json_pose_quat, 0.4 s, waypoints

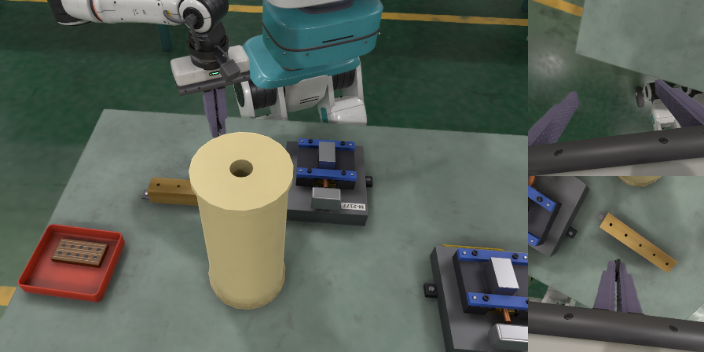R 314 -349 175, 0 1 -100, 0 -100 -1, 4. L 398 362 294, 0 0 -100, 0 -100 0, 128. Base. Camera 952 -484 790, -61 22 -76, 34 94 0
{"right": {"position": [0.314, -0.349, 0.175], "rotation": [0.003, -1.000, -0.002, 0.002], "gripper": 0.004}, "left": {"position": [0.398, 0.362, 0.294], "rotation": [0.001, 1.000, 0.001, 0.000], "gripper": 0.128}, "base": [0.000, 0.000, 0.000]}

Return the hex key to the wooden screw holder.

{"right": {"position": [0.304, -0.487, 0.133], "rotation": [0.000, -0.977, 0.212, 0.001], "gripper": 0.000}, "left": {"rotation": [0.000, 1.000, 0.001, 0.000]}}
